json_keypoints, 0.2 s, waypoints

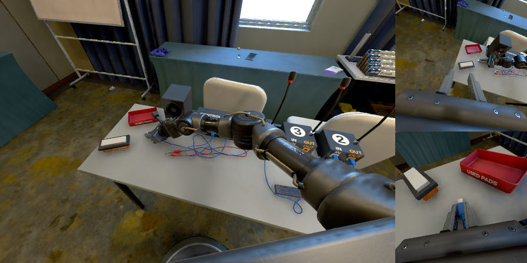R 672 154 17, 43 69 -59, 85 -53 0, 15. L 434 455 389, 71 -24 -67, -31 -95 1, 33. Base. Head -9 48. Camera 128 -12 610, 66 -11 -74, -16 -99 0
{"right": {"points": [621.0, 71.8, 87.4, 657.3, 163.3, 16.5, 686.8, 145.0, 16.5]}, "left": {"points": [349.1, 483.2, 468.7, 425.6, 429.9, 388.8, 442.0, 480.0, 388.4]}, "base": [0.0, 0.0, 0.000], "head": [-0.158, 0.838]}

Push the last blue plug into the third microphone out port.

{"right": {"points": [619.4, 72.1, 96.2, 663.5, 158.9, 25.3, 680.3, 148.0, 25.3]}, "head": [-0.156, 0.839]}
